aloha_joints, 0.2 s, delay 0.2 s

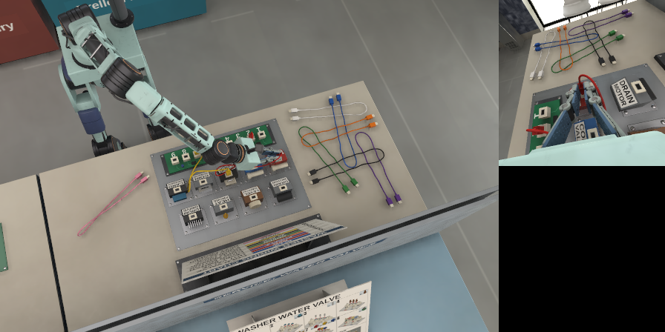R joints -12 66 28 67 36 35 84, 593 496 83, 1 76 -65, 100 -2 -1, 11. Torso joints 389. Base. Camera 1128 153 1550, -33 15 -93, 34 94 3
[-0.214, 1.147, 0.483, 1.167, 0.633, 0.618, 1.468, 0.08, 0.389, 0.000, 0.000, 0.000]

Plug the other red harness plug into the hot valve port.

[-0.219, 1.157, 0.478, 1.146, 0.629, 0.626, 1.474, 0.00, 0.389, 0.000, 0.000, 0.000]
